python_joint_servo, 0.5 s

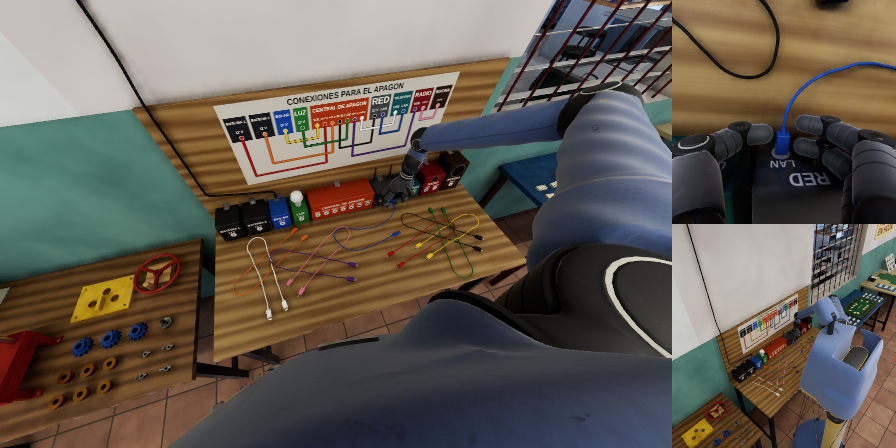R joints 84 61 -118 87 -51 3 29, 719 -546 35, 4 12 -99, 4 99 12, 25, tips 0 -24 158, 15 23 160, -15 23 160. Torso joints 876. Base. Head -20 54. Camera 125 -35 882, 55 -20 -81, -34 -94 0
arm.servo_j([1.466, 1.063, -2.065, 1.525, -0.893, 0.056, 0.509])
arm.gripper.move(0.025)
arm.move_thumb(0.000, -0.024, 0.158)
arm.move_index(0.015, 0.023, 0.160)
arm.move_middle(-0.015, 0.023, 0.160)
torso.move(0.876)
base.move(0.000, 0.000, 0.000)
head.move(-0.349, 0.944)

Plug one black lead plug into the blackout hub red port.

arm.servo_j([1.516, 1.144, -2.053, 1.657, -0.974, -0.029, 0.719])
arm.move_middle(-0.015, 0.022, 0.160)
torso.move(0.878)
